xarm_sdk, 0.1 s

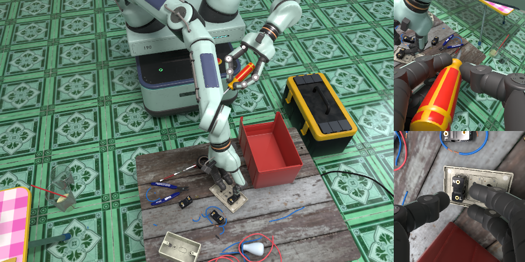R 851 -1 74, 29 15 -94, -83 -45 -33, 24, tips 0 -24 176, 15 22 178, -15 22 177. L 587 68 283, 46 -73 -51, -71 -64 28, 5, tips 0 10 172, 15 -18 177, -15 -16 181. Camera 1300 -205 999, -60 13 -79, 22 98 -1
right.set_servo_cartesian([851.1, -0.9, 73.8, -160.9, -0.1, -61.6])
right.set_gripper_position(133)
right.move_thumb(0.0, -24.2, 176.1)
right.move_index(15.2, 22.1, 177.8)
right.move_middle(-15.2, 22.3, 177.5)
left.set_servo_cartesian([586.6, 67.6, 283.1, 151.2, -54.2, -23.8])
left.set_gripper_position(27)
left.move_thumb(0.0, 10.2, 172.2)
left.move_index(15.2, -18.2, 176.5)
left.move_middle(-15.2, -16.1, 180.6)

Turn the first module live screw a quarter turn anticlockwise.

right.set_servo_cartesian([857.1, 2.9, 52.6, -161.0, -0.1, -61.6])
right.set_gripper_position(141)
right.move_thumb(0.0, -25.1, 176.2)
right.move_index(15.2, 22.6, 177.7)
right.move_middle(-15.2, 23.2, 177.7)
left.set_servo_cartesian([586.6, 67.5, 283.3, 151.2, -54.1, -23.8])
left.set_gripper_position(0)
left.move_thumb(0.0, -10.3, 160.3)
left.move_index(15.2, 4.4, 166.2)
left.move_middle(-15.2, -0.8, 175.4)
